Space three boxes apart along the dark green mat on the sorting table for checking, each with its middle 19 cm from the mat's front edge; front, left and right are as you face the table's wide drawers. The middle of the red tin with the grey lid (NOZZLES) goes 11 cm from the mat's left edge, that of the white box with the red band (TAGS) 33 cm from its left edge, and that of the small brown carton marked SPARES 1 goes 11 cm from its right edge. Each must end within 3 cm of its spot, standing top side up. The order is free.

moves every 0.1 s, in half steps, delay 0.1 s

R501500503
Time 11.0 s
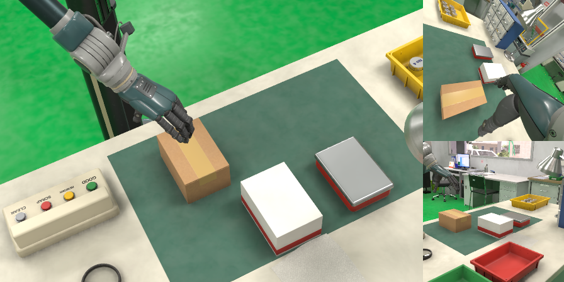C552 R455761465500600500595499468096t515488623i521606624m504606625r487607622l472604602e379656498

Rt500499499i500502499
Rt500492497i500509496m500505498r500503499
Rt498485492i500517490m500513493r500510495l499505497
Rt499481487i500522484m500520486r500515490l499511492
Rt500484488i500516488m500514489r500516488l498517485
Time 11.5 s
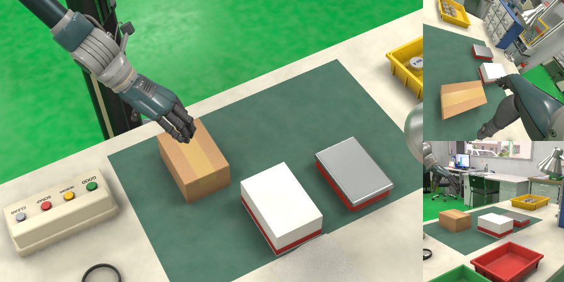C552 R455761465500600500595500468096t514477618i521616619m504616621r487613618l471607600e379656498

Rt501491492i500510491m500510491l499513488
Ri500504495m500506495r500508493
Rt501498497r500505495l499505494
Rt500501500i500498501m500500501r500501499l500501499
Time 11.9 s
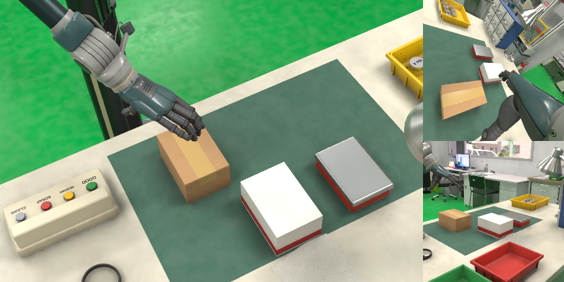C552 R455761465501600500595500468096t515464608i521630608m504629609r487627608l470622587e379656498

R504508505497494501500t500505505i500495505m500495505r500496504l501497503
R510522511494484499500t500505505m500494505r500496504
R514534515491476499500t500503502i500497501m500498500r500497503l501498502
R514540515491470499500t500510506i500493503m500496501
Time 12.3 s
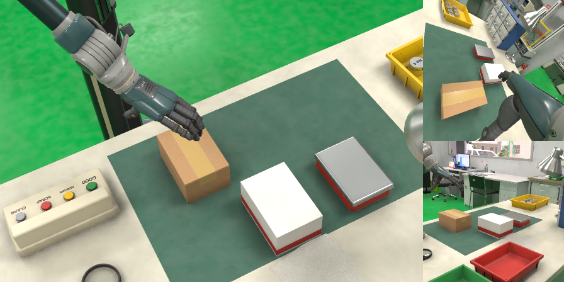C552 R457764466501600497597498475096t515468611i521625612m504625613r487626609l471620589e380659494

R516540516488466500500t500501501i500498502m500499501
R516538516488466500500t500505502i500496503m500497502
R515536518488466500500t500511505i500493503m500495502
R515536518489466498500t500497498i500502498m500501499
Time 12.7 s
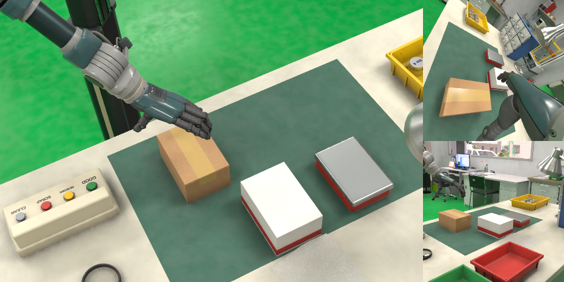C552 R460772468502599490600498498096t515474614i521620614m504623614r487625610l471620589e380667487

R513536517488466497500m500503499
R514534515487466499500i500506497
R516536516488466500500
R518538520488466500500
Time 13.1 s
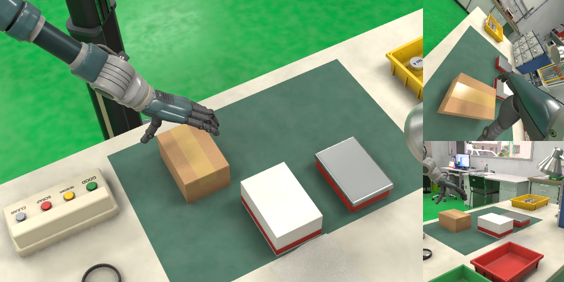C552 R463780471507598482597498523096t515470612i521623612m504624613r487625610l471620589e379677481

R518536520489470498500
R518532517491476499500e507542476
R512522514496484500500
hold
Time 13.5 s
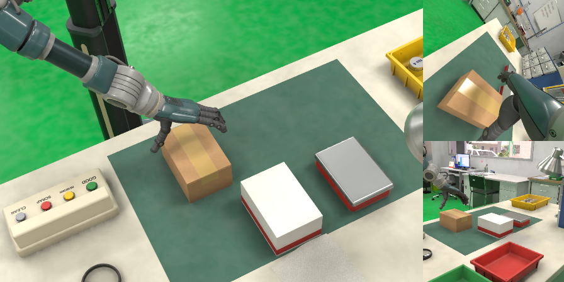C552 R466787474511597477590500543096t515470612i521624612m504624613r487625610l471620589e381684476

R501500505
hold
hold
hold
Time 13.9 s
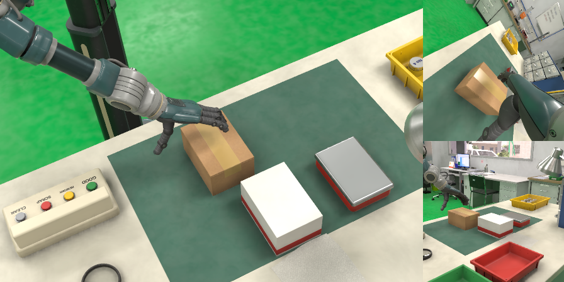C552 R467787474512597477590500544096t515470612i521624612m504624613r487625610l471620589e381685476

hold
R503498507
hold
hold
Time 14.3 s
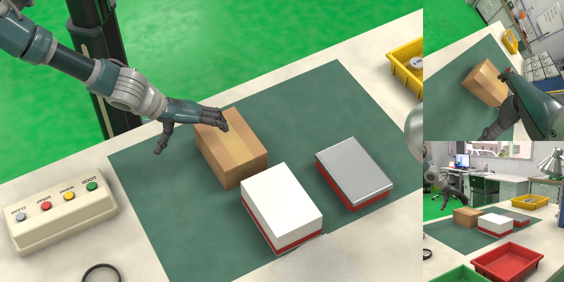C552 R467787474512597477590500544096t515470612i521624612m504624613r487625610l471620589e381684476

hold
R515500509
R530500513497500501500
R539500516
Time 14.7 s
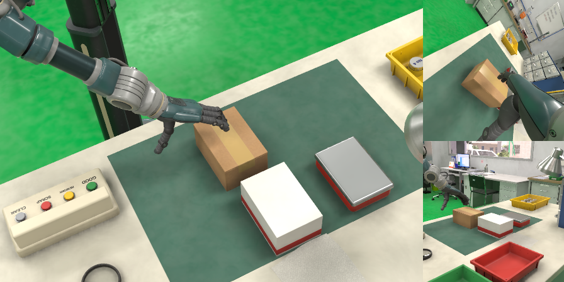C552 R469787475512597477590500544096t515470612i521624612m504624613r487625610l471620589e387681474

R542500516
R543500518
R546502520
R556502524
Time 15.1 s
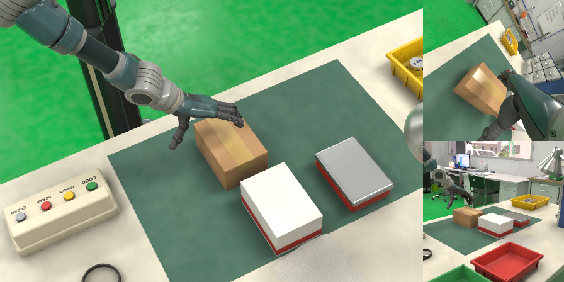C552 R477787478511597476590501544096t515470612i521624612m504624613r487625610l471620589e408672473

R556502524500498500500
R544500519
R527500514
hold
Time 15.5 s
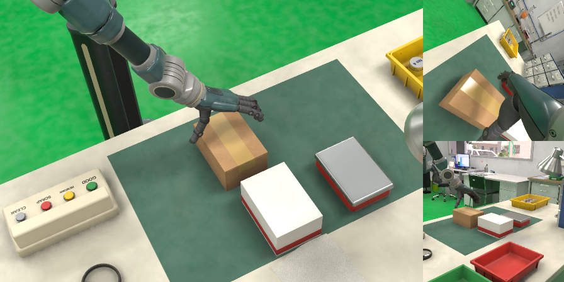C552 R488788481511597477589501545096t515470612i521624612m504624613r487625610l471620589e423669474

hold
hold
hold
hold
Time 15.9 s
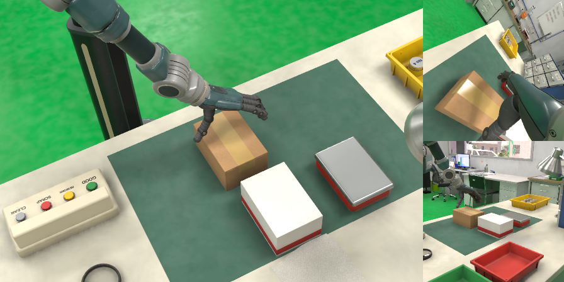C552 R489788482511597477589500545096t515470612i521624612m504624613r487625610l471620589e423669474

R498498503
hold
hold
hold
R497512501t500501501i500499501m500498502r500497502
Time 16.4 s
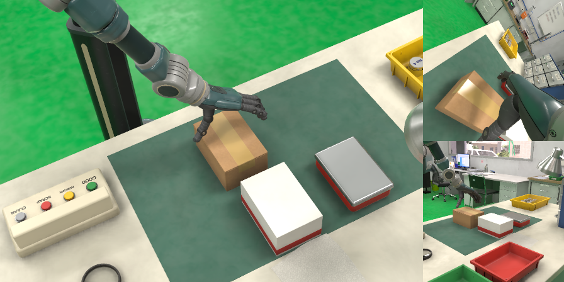C552 R489787482511597477589501545096t515470612i521624612m504624613r487625610l471620589e423669474

R497528501t500506505i500493506m500492506r500492506l501495505
R495540501t500511507i500489508m500488508r500488509l501492508
R496542502499500497500t500510506i500487508m500488508r500488508l501491508
R498534503i500487507m500488506r500487506l500490508
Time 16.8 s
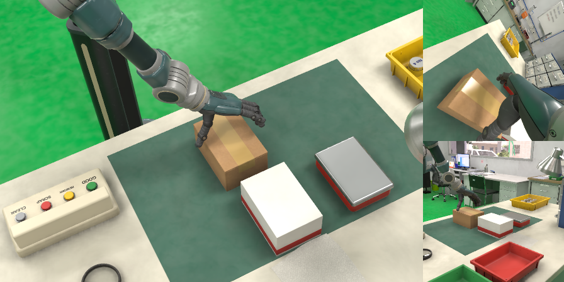C552 R488794481511597477589501545096t515478618i521615619m504615620r487615617l472615595e426674471

R498524503t500503502i500489506m500488504r500487503l500490507
Rt500504502i500501499m500501500r500499500l500491506
Rt500502501i500497501m500502500r500499501l500495503
Rt502503500i501494502m500501500r500497501
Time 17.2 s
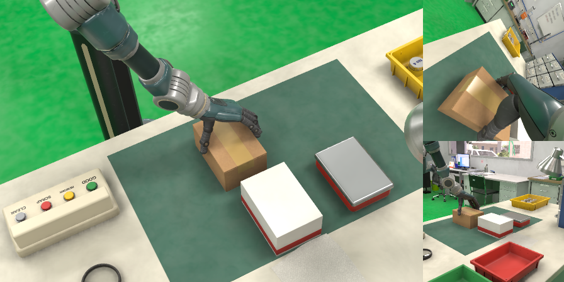C552 R489797482513596477589499545096t514480620i520611622m504606625r487605621l472604603e427677470

R497504501t502509502i501490504m500496501r500497501
Rt502512503i501490504m500495501r500498500
R497502501t501512503r500498500
R489502496t500510503e489502498
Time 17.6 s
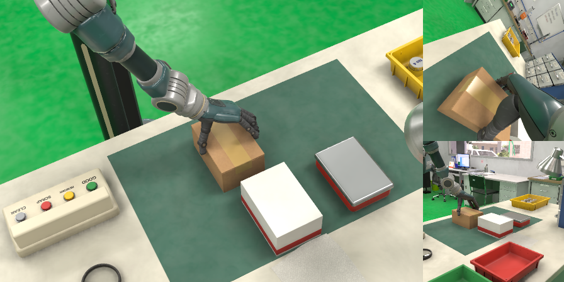C552 R488797481513596477589498545096t515483620i520609623m504604625r487603622l472600605e426678470

R479500488t499508502i501490503e466506494
R464500474e427518489
R449500460t498506501m500496500r500495501e389536487
R452500464e384546491
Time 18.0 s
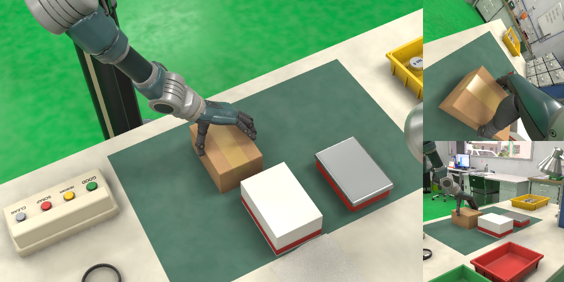C552 R484797478513596477589499545096t517486621i520609622m504606625r487605621l472600605e413681468

R463502476t497504500e400550496
R475500480e413550502
R480500486e425548504
R481500489t496505501i501490503r500494501e440542506
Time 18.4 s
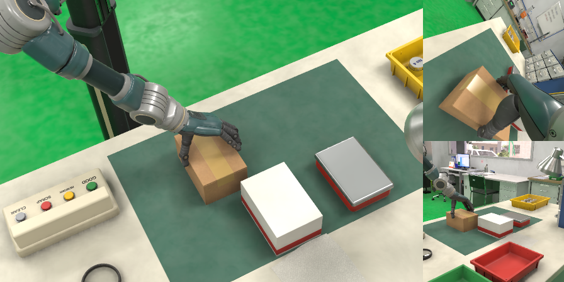C552 R476797471513596477589499545096t517486621i520609623m504605625r488605621l472600605e394690468

R478500487e453530509
R466500475e452522513
R452500464499500502500e449516519
R444500457e450512521
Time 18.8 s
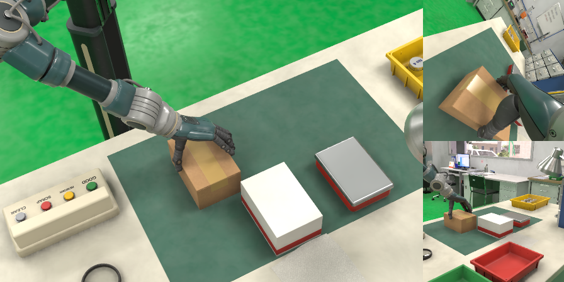C552 R471797468513596477589499545096t516486621i520608623m504605625r488604621l472600605e384695471

R444500457t496505501i501492503
R451500461499500502500
R461500467
R475500480
